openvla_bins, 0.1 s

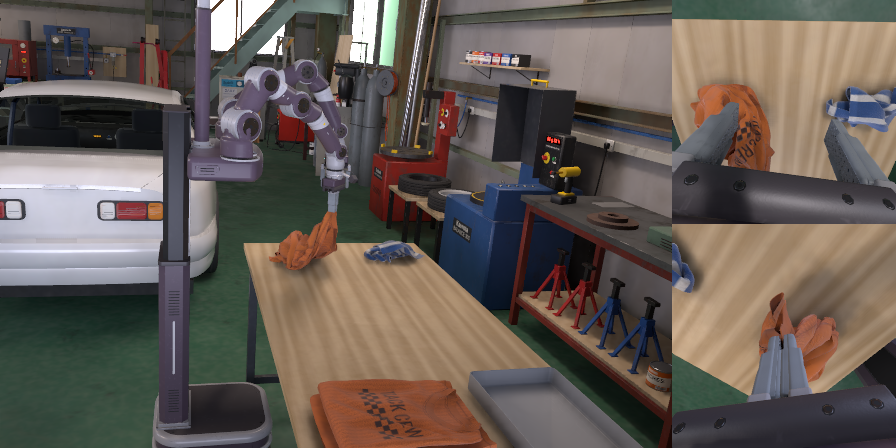R -13 -59 2400, -6 96 27, -45 21 -87, 3. L -6 -166 2595, -7 96 27, 100 5 7, 92. Base. Camera 1654, 7 -96 -27

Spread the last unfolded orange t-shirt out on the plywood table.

128 128 128 128 128 128 14 128 128 128 128 128 128 249 128 128 128
